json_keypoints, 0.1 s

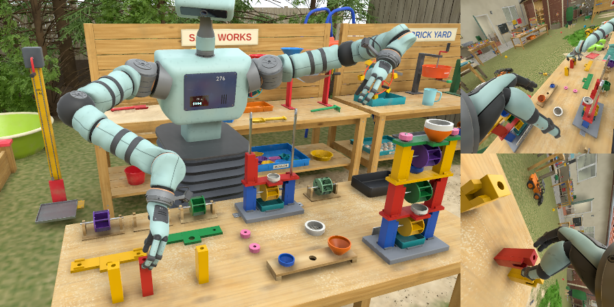R 611 -309 96, -2 -45 -89, 100 -5 0, 46, tips 12 10 105, 18 68 105, 4 68 106. L 476 333 381, -27 -42 -87, -84 54 0, 81, tips 13 10 103, 18 -89 104, 3 -90 105. Base. Camera 1275 -373 594, -87 34 -37, 36 93 1
{"right": {"points": [613.4, -254.6, 203.3, 577.7, -307.1, 96.2, 643.8, -310.4, 96.2], "thumb": [12.2, 9.5, 104.6], "index": [18.0, 68.2, 105.4], "middle": [3.7, 68.4, 105.5]}, "left": {"points": [508.1, 383.6, 485.0, 433.5, 360.5, 380.9, 518.0, 305.9, 381.1], "thumb": [12.8, 10.3, 103.3], "index": [17.8, -89.0, 104.3], "middle": [3.4, -89.5, 105.2]}, "base": [0.0, 0.0, 0.000]}

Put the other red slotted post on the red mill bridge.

{"right": {"points": [613.2, -258.2, 166.2, 577.4, -310.6, 59.0, 643.9, -313.9, 59.1], "thumb": [12.4, 9.2, 104.5], "index": [17.9, 69.1, 105.3]}, "left": {"points": [508.3, 383.5, 485.0, 433.6, 360.4, 381.0, 518.1, 305.8, 381.1]}, "base": [0.2, -0.1, 0.000]}
